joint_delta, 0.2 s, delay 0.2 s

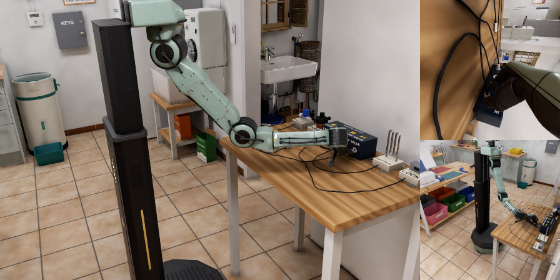R joints 33 35 59 62 -81 -147, 759 -200 46, 82 4 -58, -3 100 2, 1, tips 17 43 149, 21 71 151, 8 54 76, -13 52 67. Torso joints 663. Base. Camera -312 -1353 753, 34 86 -39, 92 -39 -5

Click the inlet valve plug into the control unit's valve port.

R493521465499514496499t504523492i504477491m500500500r500499501 B500500500
